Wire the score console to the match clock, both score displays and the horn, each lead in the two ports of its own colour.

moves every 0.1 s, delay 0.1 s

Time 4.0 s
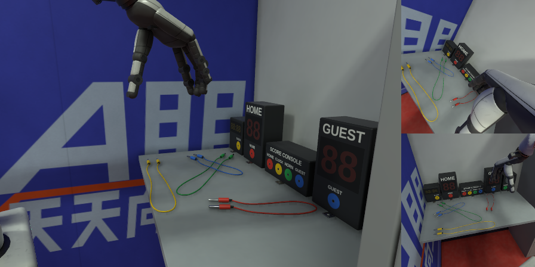C513 R479508405501600500580499559136t521485675i530648677m506649678r482650673l460647646e356459356

hold
Ri499500500m500497500
Ri497500500m500473498r500485502l500497502
Ri494500500m501438479r501441491l502469509
Ri493500499m502425446r502417458l509424494
Rm503447440r503432425l510415454
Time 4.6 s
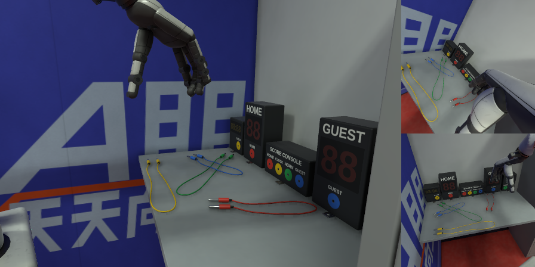C513 R479508405501600500580499559125t521485675i526648677m506614673r482624674l461637651e356459356

Rm502479459r502471436l506448436
Rm501496485r501495468l501487452
R500500500m500499491r501500493l500502483
Rr501500497l501501496
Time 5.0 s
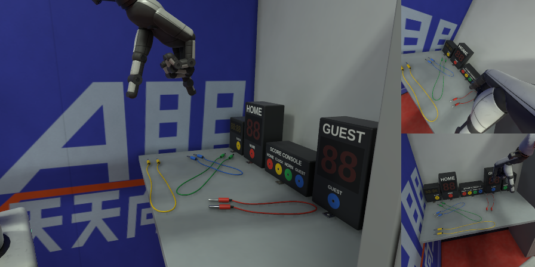C513 R479508405501600500580499559097t521484675i522643678m509562612r485557596l469553593e356459356

Rl501500497 B504500500
Rl501500497 B515500500
B530500500
Rl500501498 B544500499
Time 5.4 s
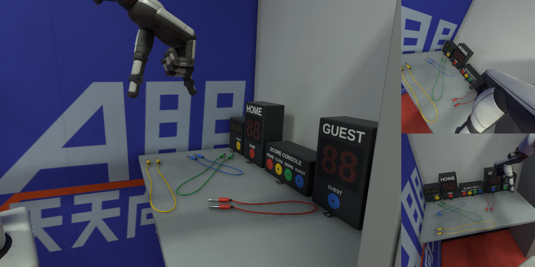C513 R480508406501600500580499559097t521484675i522643678m509561606r486557594l470554587e358459357

B553499499
B558499499
B559500500
B554500500
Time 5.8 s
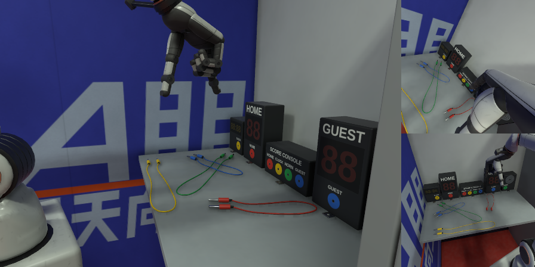C513 R498508418501600500581499559097t521484675i522643678m509561606r486557594l470555585e376459370

B546500499
B534500499
B521500500
hold
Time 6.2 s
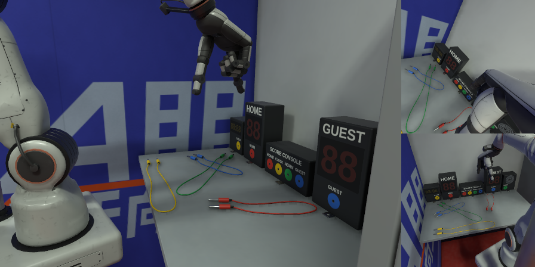C513 R515508431500600500581500559097t521484675i522643678m509561606r486557594l470555585e392459382

hold
hold
hold
hold
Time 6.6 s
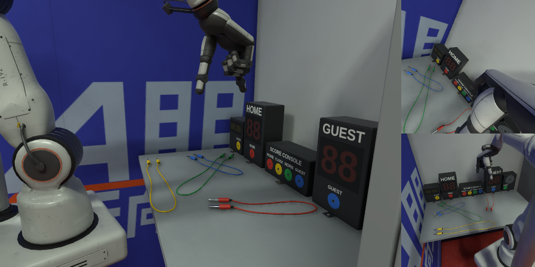C513 R516508431501600500581499559097t521484675i522643678m509561606r486557594l470555585e393459383

hold
hold
hold
R500503500e500503500
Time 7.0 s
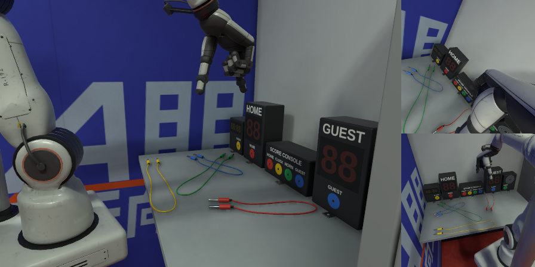C513 R516508432501600500581499559097t521484675i522643678m509561606r486557594l470555585e393459383

R500510500e500511500
R500519500e500518500
R500524499e499521500
R500526499e499521500
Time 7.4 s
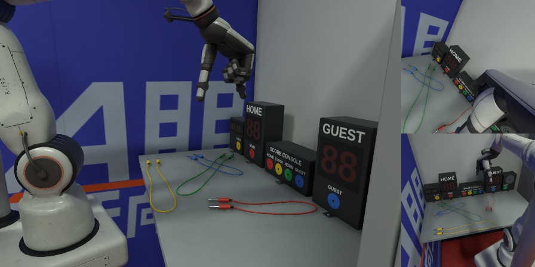C513 R516514432501600500581499559097t521484675i522643678m509561606r486557594l470555585e394464383

R500523500e499521500
R500520500e500521500
R500518499e500521500
R500517499e500521500
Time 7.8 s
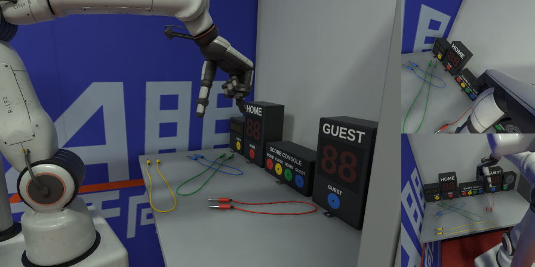C513 R516524432501600500581499559097t521484675i522643678m509561606r486557594l470555585e393473383

R500511500e501517500
hold
hold
hold
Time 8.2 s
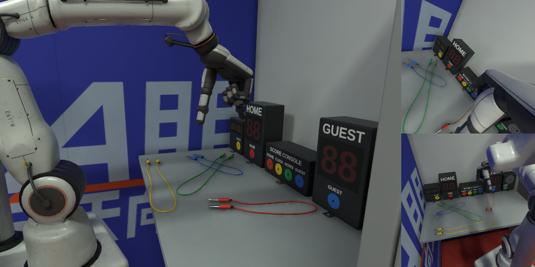C513 R516528432501600500581499559097t521484675i522643678m509561606r486557594l470555585e394480383

hold
hold
R499501502t500505501i500497500
R498503505501500501500t500510501i500491500
R498506509502500502500t500514501i500492499
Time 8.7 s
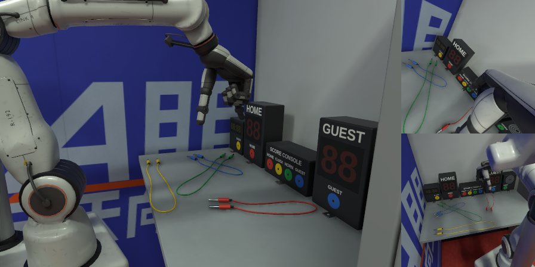C513 R516529432500600500581499559091t521488676i522638679m509561606r486557594l470555585e394479383

R498508513503499502500t500513500i500494498
R497510516504499502500t500512500i500493499
R496511519504500503500t500512500i500488500
R495514523505500504500t500513500i500486500
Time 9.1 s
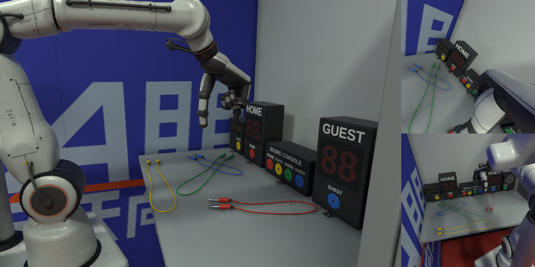C513 R515532439497600505580500560069t522505677i522628678m509561606r486557594l470555585e395479382

R495516526505499504500t500512500i500487499
R495516528505499503500t500509499i499487490
R495515528505500503500t500509494i501487483
R495516528505500503500t500510486i502489482
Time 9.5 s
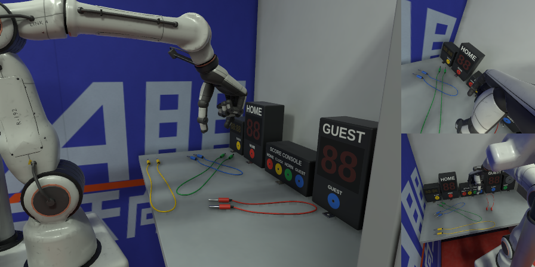C513 R512539451491599511580500561044t522519676i521608671m509561606r486557594l470555585e399478382

R496516529506499503500t500508484i502490489
R496517528505499503500t500502492i502490496
R495516528505500503500t502505491i501494499
R494517528505500502500t502510494i500495500
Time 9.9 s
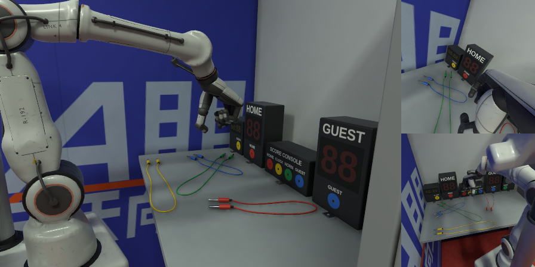C513 R510546463486597517579501561028t522529661i524594657m509561606r486557594l470555585e403477383

R495516528505500502500t502511495i500497500
R495517528504500502500t501508499
R495517528504500503500
R494517527504500502500
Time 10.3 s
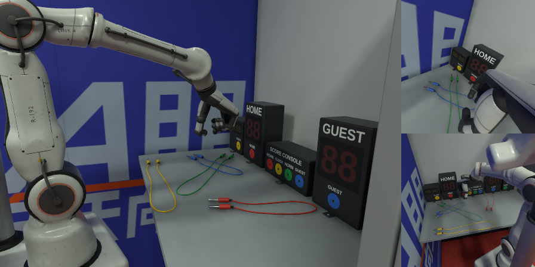C513 R508553475483596522579500562015t524540655i525591657m509561606r486557594l470555585e409477384

R494517527504500502500t500501500
R494518527504500502500t500501500
R494518527504500502500t500497500m500501500
R494518526504500502500t500500499i500496499m500501498r499501499l501500498
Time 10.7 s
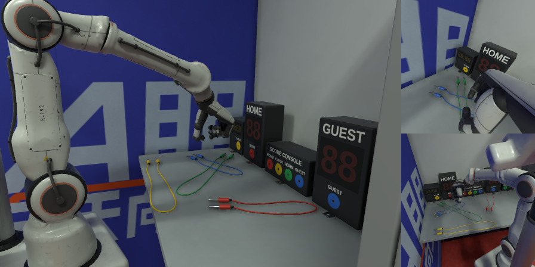C513 R505561489478594526578501562013t524542655i525591657m509561606r486557594l470555585e415476388

R493519525504500501500t500502500i500499500m500501500r499500500l501500500
R493520525503500501500t500504499i500497499m500500499l500500499
R492520525503500502500t500501500i500501500m500500501r500500501l500500501
R492520523503500502500
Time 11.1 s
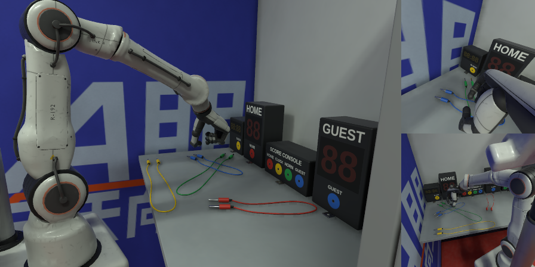C513 R502570500475592530578501563011t524544654i525589656m509562604r486557593l470555584e421477393

R492520521503500501500
R491518518503500501500
R492516514
R494513510502500500500
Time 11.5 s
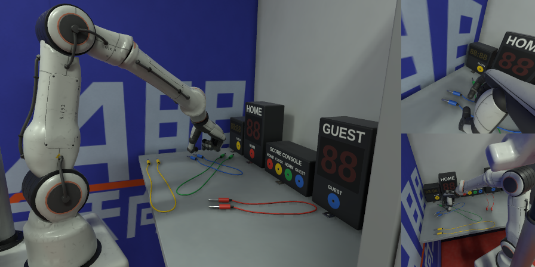C513 R498578509473591532577501563012t524543654i525590657m509562605r486557594l470555585e426478399

R495510508
R496507505
R497504503
R498501501
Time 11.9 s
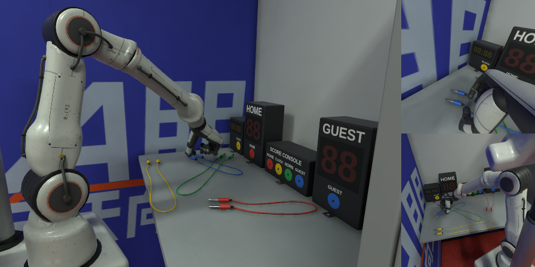C513 R496583513473590533577500563012t524543654i525590657m509562605r486557594l470555585e428478402

hold
R500499499
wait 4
R499498498
hold
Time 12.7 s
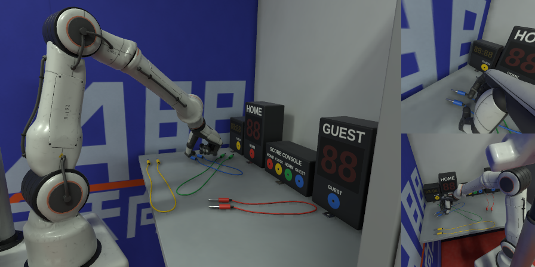C513 R496583513473590534577500563012t524543654i525590657m509562605r486557594l470555585e428478402

hold
hold
R500500500
R499501502501500501500
R497502503
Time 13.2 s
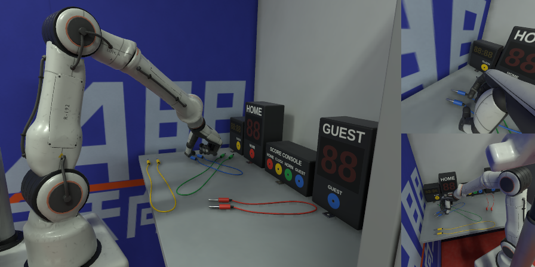C513 R496583513473590534577500563012t524543654i525590657m509562605r486557594l470555585e428478402

R497502503
R497502503
R497502504
R497502504
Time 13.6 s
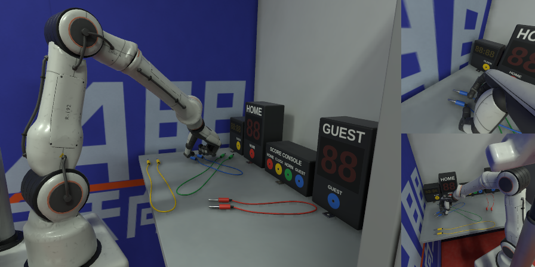C513 R495584515472590534577500563012t524543654i525590657m509562605r486557594l470555585e429478403

R497501504
R497501503
R496502502
R496502501
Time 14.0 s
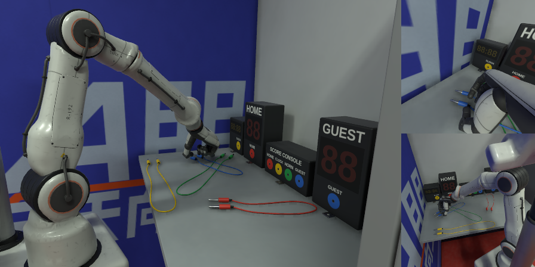C513 R493585517472590534577500563012t524543654i525590657m509562605r486557594l470555585e429479404

R497502501
R498502500
R499503499
R499503499
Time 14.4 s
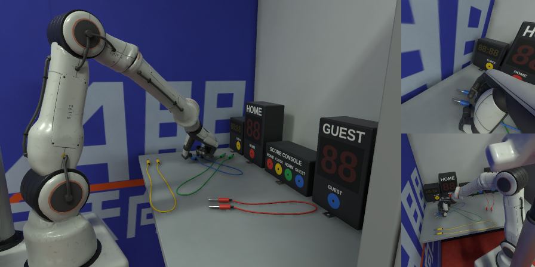C513 R492587518472590534577500563012t524543654i525590657m509562605r486557594l470555585e429479404

R500503499
R500502499
R500502499
R500503499
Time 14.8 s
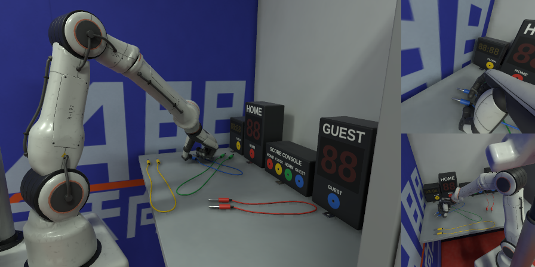C513 R492588518472590534577500563012t524543654i525590657m509562605r486557594l470555585e430479405

R500503499
R500503499
R499503499
R500499499
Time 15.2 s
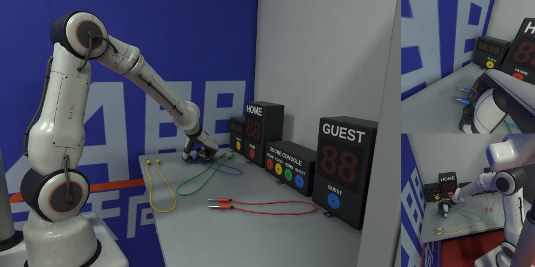C513 R493590518472590534577500563012t524543654i525590656m509562605r486557594l470555585e430479405

R500497499
hold
hold
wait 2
R499499499
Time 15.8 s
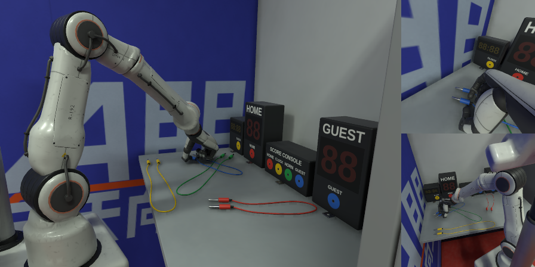C513 R493589518472590534577500563012t524543654i525591656m509562605r486557594l470555585e430479405

R498500499500499500500
R498502500
R499503500
R500503499
R500499499
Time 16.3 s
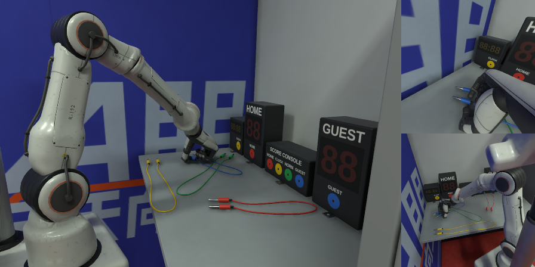C513 R492590518472590534577500564012t524543654i525590656m509562605r486557594l470555585e431479406

hold
hold
hold
hold
